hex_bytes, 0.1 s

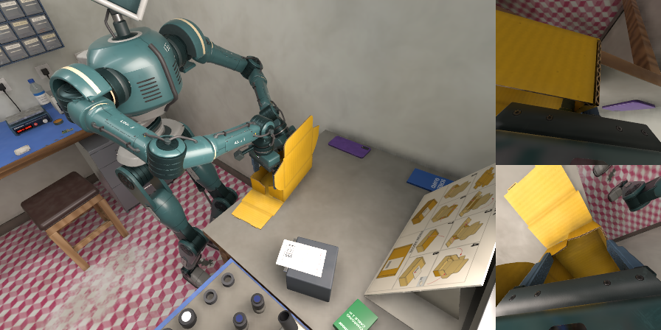R -18 655 695, -2 100 3, -58 -3 82, 102. L 116 704 834, 49 79 -37, 59 1 81, 12. Base. Camera 729, -8 65 76, 99 12 0

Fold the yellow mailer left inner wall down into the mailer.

8008008008008008001327FC8047F780380B800FFF800800800
